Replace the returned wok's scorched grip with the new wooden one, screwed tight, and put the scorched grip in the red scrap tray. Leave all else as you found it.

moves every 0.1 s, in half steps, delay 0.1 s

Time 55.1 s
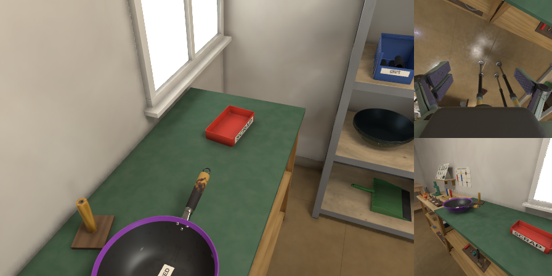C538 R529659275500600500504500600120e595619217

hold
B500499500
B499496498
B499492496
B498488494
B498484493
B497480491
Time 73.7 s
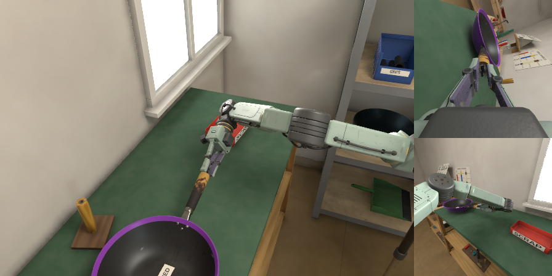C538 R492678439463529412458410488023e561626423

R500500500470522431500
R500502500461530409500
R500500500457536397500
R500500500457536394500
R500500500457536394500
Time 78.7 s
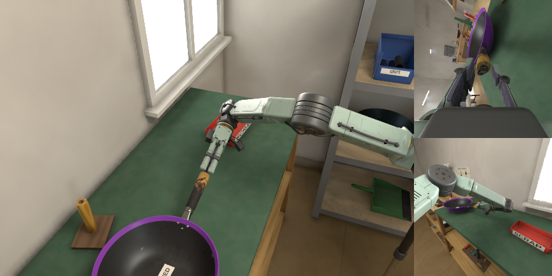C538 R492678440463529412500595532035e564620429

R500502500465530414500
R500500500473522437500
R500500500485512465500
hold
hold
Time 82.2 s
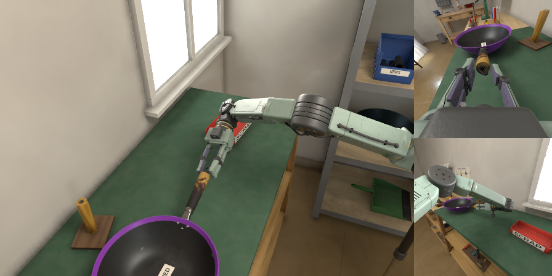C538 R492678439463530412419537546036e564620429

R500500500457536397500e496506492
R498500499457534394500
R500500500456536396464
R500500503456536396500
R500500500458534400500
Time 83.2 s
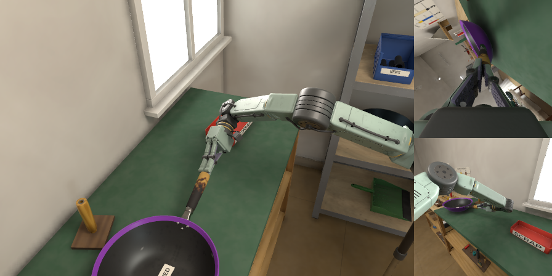C538 R492678440463529412547588510004e564619431

R500500500540470593500
R500500500542466600500e493512485
R500500500544466601500
R500500500544466601500
R500500500544464604500
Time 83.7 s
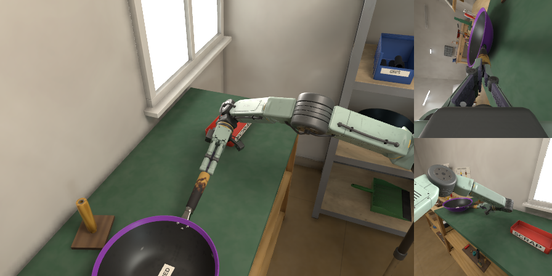C538 R492678440463530412463582543003e563621428

R500500500544464604500
R500500500545464607500
R500500500544464604500
R500500500543464603500
R500500500543464603500e493522485
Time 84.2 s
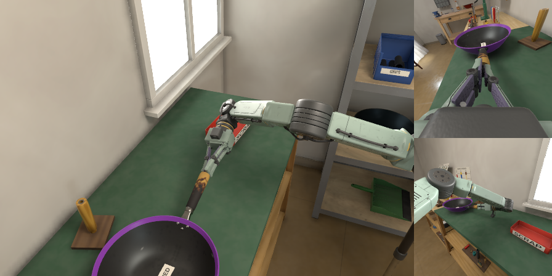C538 R492678440463530412408499539003e562624425

R500500500543464603500
R500500500544464604500e497510493
R503500500542466600530e499500502
R503500500535470583500
R500500500524480556500e500498503
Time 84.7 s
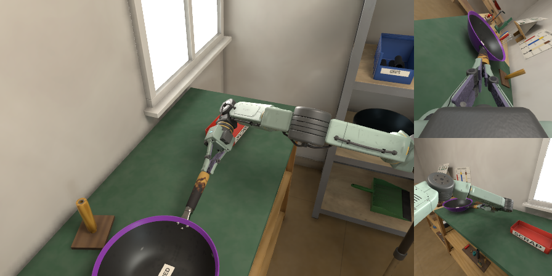C538 R492678440463530412443418497006e561627423

R498500499505494513500
R500500500486510471500
R502502501471524433500
R499500502461532409500
R500498500456534399500
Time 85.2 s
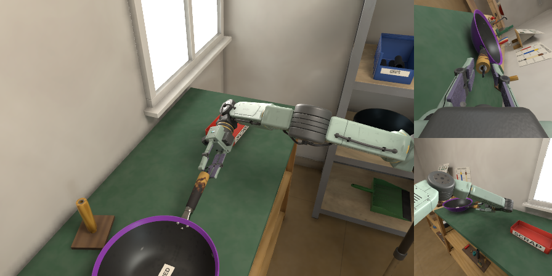C538 R492678440462529412431428505036e562624425

R500500500456534396500
R500502500457534394500
R500498500457534397500
R500498500457536394500
R500500500457536394500
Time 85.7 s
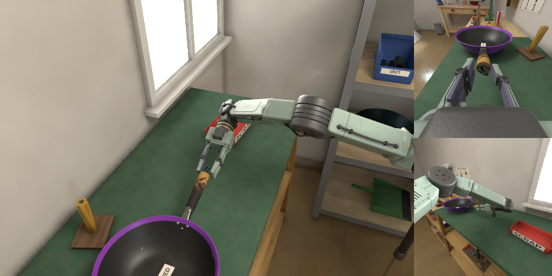C538 R492678440463530412412518543036e564621428

R500500500457534397500e498504499
R500500500454534397500e495510494
R500502500454536397500
R500500500457536397464
R502500501457534397500
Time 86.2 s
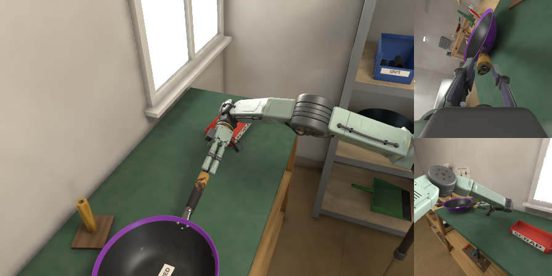C538 R492678440463529412481590538036e564620429

R500498500458534400500
R500500500464528416500
R500500500473520437500
R500500500485512465500
hold
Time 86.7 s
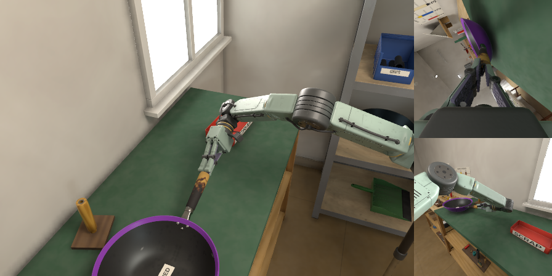C538 R492678440463530412553584506004e565619431

hold
R499500502500500500500
hold
hold
R500500500510494521500
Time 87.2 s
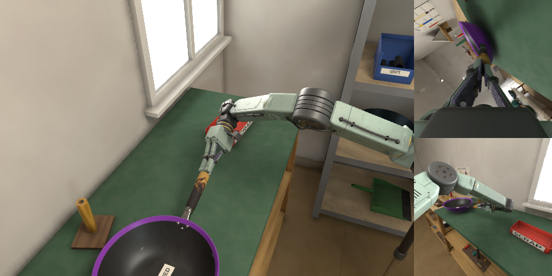C538 R492678440463529412555583505003e565619431

R500500500520486545500
R500500500530476572500
R500500500537470590500
R500500500542466600500
R500500500544466604500e493514485
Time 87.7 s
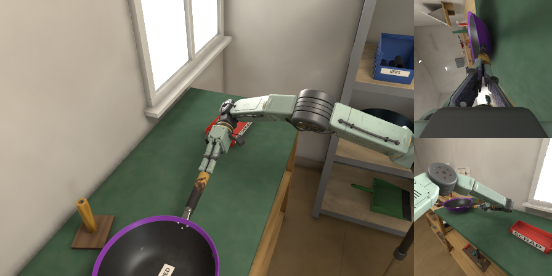C538 R492678440463530412501595531003e564620429

R500500500544464604500
R500500500544464604500
R500498500543464603500
R500498500544464604500
R501498498544464604500
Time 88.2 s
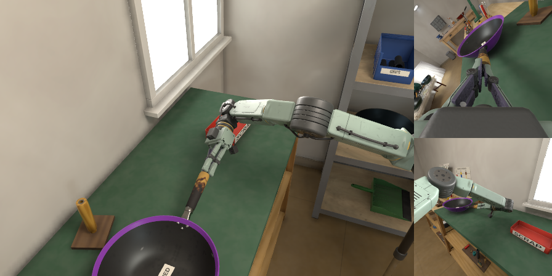C538 R492678440463530412420538547003e562623426

R502500501543464603500
R502500501543464606500e492522487
R500500500544464604500
R501498498543464603500e497508493
R501498498544464601530e499500502
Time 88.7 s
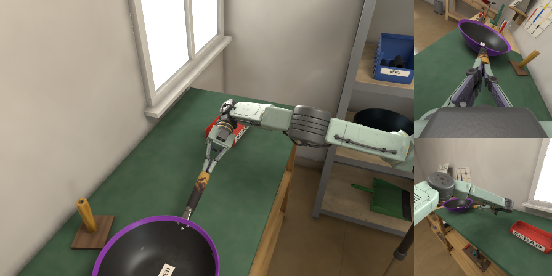C538 R492678440463530412419444516003e561627423

R500498500535470586500
R500500500523480558500e500500503
R500502500505494513500
R500500500487510469500
R500500500472522432500
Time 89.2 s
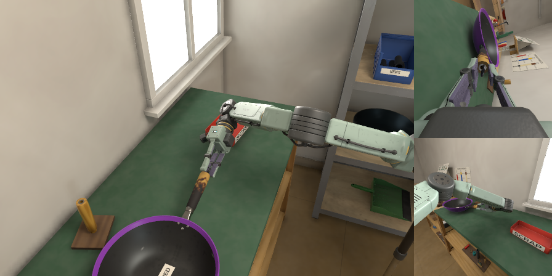C538 R492678440463529412453412490030e561626424

R500500500462532408500
R499500502457536397500
R500500500454536395500
R502500501456534396500
R500500500457534397500
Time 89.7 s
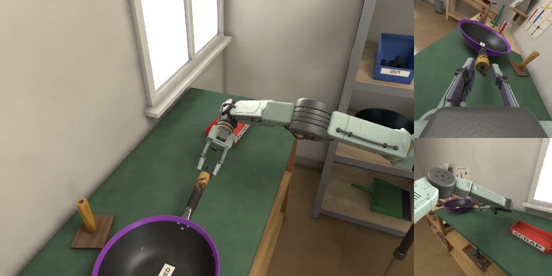C538 R492678440463529412408479532036e563622427

R500500500457534397500
R500500500456536396500
R502500501456536396500e500500500
R500500500455536393500e496508492
R498502499457534394500
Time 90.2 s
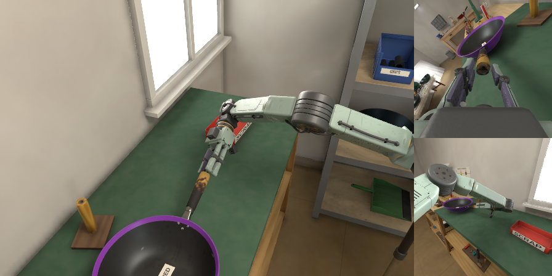C538 R492678440463530412445569547036e563621428

R500498500456536396464
R502498501456536396500
R500500500456534399500
R498502499465528417500
R500500500475520441500
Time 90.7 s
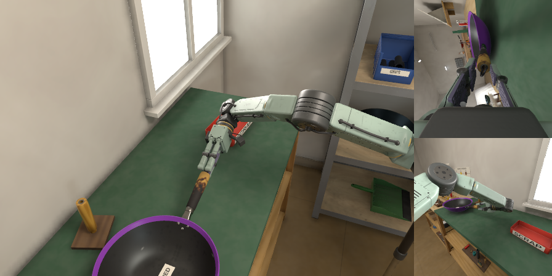C538 R492678440463529412536592516022e564619430

R502500501495504487500
R500500500513490531500
R500500500530476569500
R500500500539470591500
R500500500542466600500
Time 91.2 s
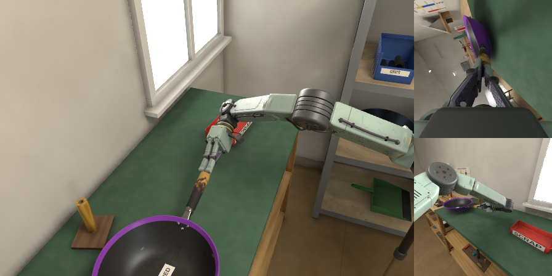C538 R492678440463530412520595524003e564619430

R500500500544464604500e492516487
R500500500544464604500
R500500500544464604500
R500500500546464605500
R500500500544464604500
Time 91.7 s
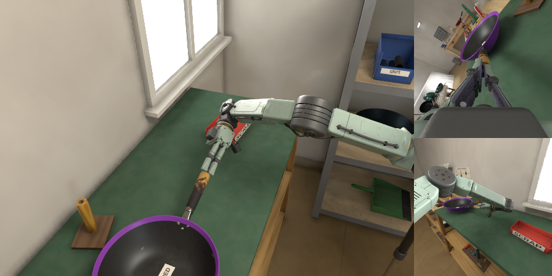C538 R492678440463530412432556547003e563623427

R500500500544464604500
R500500500543464603500
R500500500543464603500
R500500500544464604500
R500500500544464604500
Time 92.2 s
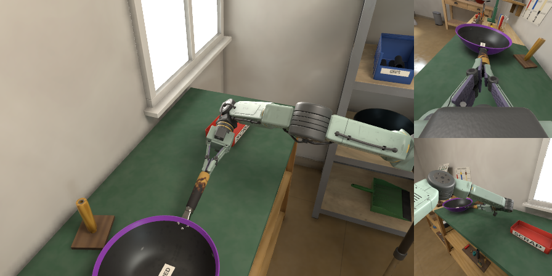C538 R492678440463530412411460524003e561626424

R500500500542466600530e498506496
R500500500535472583500
R500500500523480558500e502496504
R500502500505494513500
R502500501487510469500
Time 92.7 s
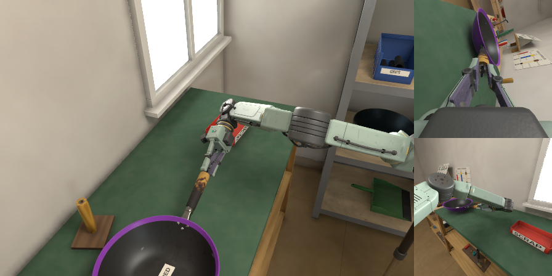C538 R492678440463529412458410488024e561627424

R502500501470524431500
R500500500462532408500
R500500500458534400500
R500498500456534396500
R500500500456534396500
